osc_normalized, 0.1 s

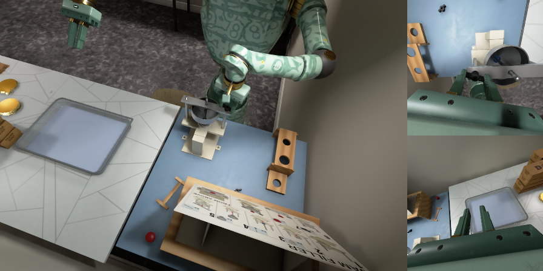R 617 -409 434, 76 3 -65, 3 -100 -1, 22. L 511 115 276, 0 0 -100, -17 -99 0, 39. Base. Camera 1012 207 875, -49 -17 -85, -41 91 5

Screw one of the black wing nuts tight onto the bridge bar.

[0.000, 0.000, 0.000, 0.000, 0.000, 0.000, 0.60, -0.004, -0.004, -0.001, 0.001, 0.002, -0.310, 0.48, 0.000, 0.000, 0.000]
